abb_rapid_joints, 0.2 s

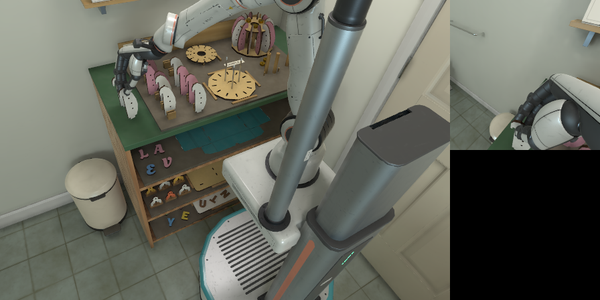R joints -26 12 117 52 18 -37, 561 359 1005, -12 41 -90, 96 27 0, 1, tips 21 55 176, 34 78 178, 9 77 178, -14 60 79, -31 60 72. Torso joints 533. Base. Camera -336 526 1699, 55 -37 -75, -49 -87 7
MoveAbsJ [-25.9,11.7,117.4,52.4,18.5,-36.8], vmax, fine, tool0;
g_MoveTo 0.6;
Set_thumb [21.5,55.5,176.3];
Set_index [33.7,77.7,178.1];
Set_middle [8.6,77.0,177.7];
Set_ring [-14.1,60.1,79.4];
Set_little [-31.3,59.8,72.0];
Set_torso [533.1];
Set_base [0.0,0.0,0.0];

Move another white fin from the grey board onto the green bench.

MoveAbsJ [-25.9,11.7,117.5,52.7,18.3,-37.0], vmax, fine, tool0;
g_MoveTo 0.0;
Set_thumb [23.6,73.0,169.9];
Set_index [31.3,68.8,175.0];
Set_middle [8.2,67.7,173.9];
Set_ring [-14.3,60.4,79.3];
Set_little [-30.8,59.8,71.8];
Set_base [0.1,-0.1,0.0];
